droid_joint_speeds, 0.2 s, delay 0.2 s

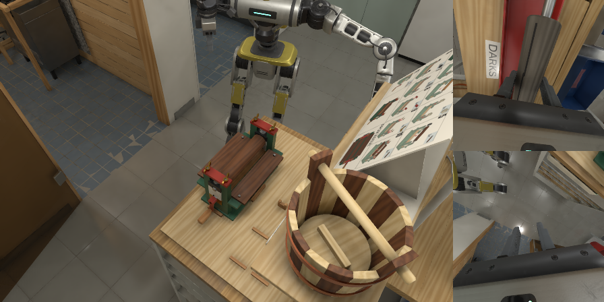R joints 139 33 -112 99 -50 92 124, 389 -128 1180, 0 0 -100, 91 43 0, 34. L joints 68 74 -124 73 -96 33 -8, 321 578 689, 6 19 -98, 32 93 20, 48. Torso joints 419. Base. Camera 1402 304 1932, -58 -22 -79, -33 94 -2

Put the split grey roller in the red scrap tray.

[0.01, -0.01, 0.01, -0.04, 0.02, 0.04, -0.02, 0.69, -0.31, -0.30, 0.06, -0.44, 0.40, -0.16, -0.28, 0.66, -0.015, 0.000, 0.000, 0.00]
